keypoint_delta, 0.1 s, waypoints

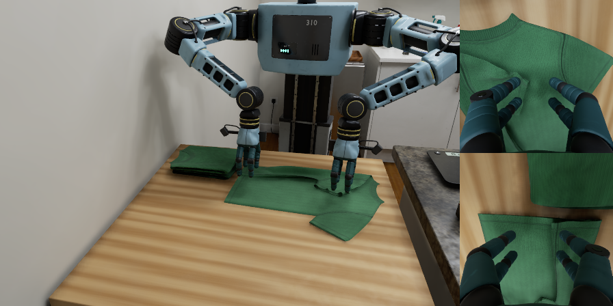R 48 523 997, -3 99 -13, 26 13 96, 65, tips 19 -39 131, 19 43 131, -19 41 131, -19 -40 131. L 313 519 887, -4 99 -14, -41 -14 -90, 43, tips 19 27 131, 19 -32 131, -19 -32 131, -19 28 131. Base. Camera 1425, -1 43 90, 100 2 0

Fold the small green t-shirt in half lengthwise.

R490499478505497508493498469t500512500i500488500m500488500r500512500 L488498459501505518501499496t500491498i500510497m500510497r500488496 B500500500
